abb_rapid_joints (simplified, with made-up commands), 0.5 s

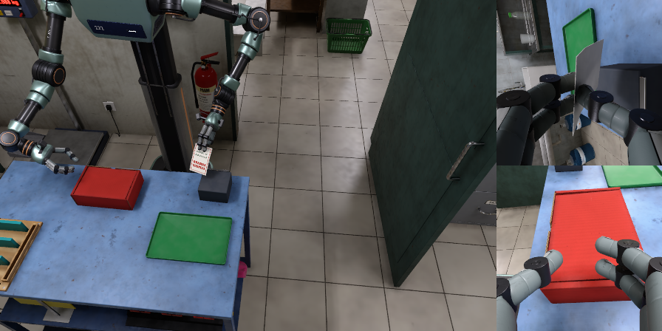R joints 29 9 45 68 -93 -18, 530 -121 149, -8 88 -47, 100 9 -1, 29, tips 0 -24 145, 12 23 147, -12 22 146. L joints -55 61 114 -83 -16 130, 372 386 183, 85 -18 -49, -48 12 -87, 0, tips 0 5 143, 12 -6 146, -12 -6 146. Torso joints 931. Base. Camera 1300 788 1248, -63 -15 -77, -21 98 -2
T_ROB_R: MoveAbsJ [29.5,9.2,45.4,68.2,-93.2,-18.2], v10, fine, tool0;
T_ROB_R: g_MoveTo 29.3;
T_ROB_R: Set_thumb [0.0,-23.9,145.4];
T_ROB_R: Set_index [11.5,22.5,146.7];
T_ROB_R: Set_middle [-11.5,22.4,146.5];
T_ROB_L: MoveAbsJ [-55.1,60.5,114.4,-82.6,-16.2,130.2], v10, fine, tool0;
T_ROB_L: g_MoveTo 0.0;
T_ROB_L: Set_thumb [0.0,4.6,143.0];
T_ROB_L: Set_index [11.5,-6.3,146.3];
T_ROB_L: Set_middle [-11.5,-6.4,146.0];
Set_torso [930.9];
Set_base [0.0,0.0,0.0];

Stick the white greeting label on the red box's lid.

T_ROB_R: MoveAbsJ [29.5,9.2,45.3,68.2,-93.2,-18.3], v10, fine, tool0;
T_ROB_R: g_MoveTo 29.7;
T_ROB_R: Set_thumb [0.0,-24.1,145.4];
T_ROB_R: Set_index [11.5,22.9,146.8];
T_ROB_R: Set_middle [-11.5,22.8,146.6];
T_ROB_L: MoveAbsJ [-43.7,53.1,113.9,-97.5,4.0,135.2], v150, fine, tool0;
T_ROB_L: Set_thumb [0.0,-14.4,132.0];
T_ROB_L: Set_index [11.5,16.2,133.4];
T_ROB_L: Set_middle [-11.5,15.1,134.2];
Set_base [0.1,0.0,0.0];
